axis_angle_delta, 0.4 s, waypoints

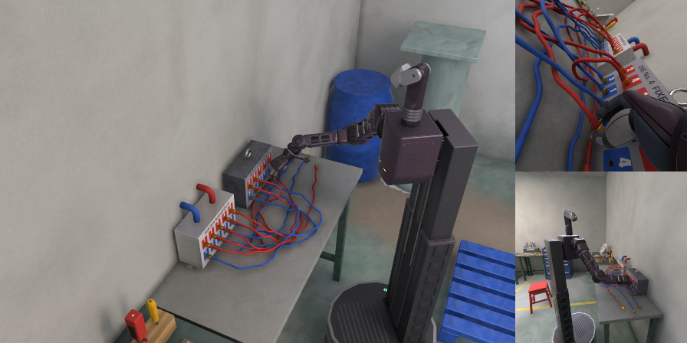R 463 -413 53, 30 -11 -95, 77 62 17, 12, tips 12 27 105, 20 50 106, 4 52 106, -8 34 48, -18 34 44. Base. Camera 682 1366 1508, -6 -78 -62, -99 10 -3

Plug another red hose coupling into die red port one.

position: -0.8 3.0 5.4; rotation: -0.24 0.29 0.93 11.5; gripper: 0.0; thumb: 0.3 2.2 -0.9; index: -0.2 -1.2 -0.5; middle: 0.0 -1.1 -0.5; ring: -0.1 0.1 -0.1; little: 0.0 0.1 -0.1
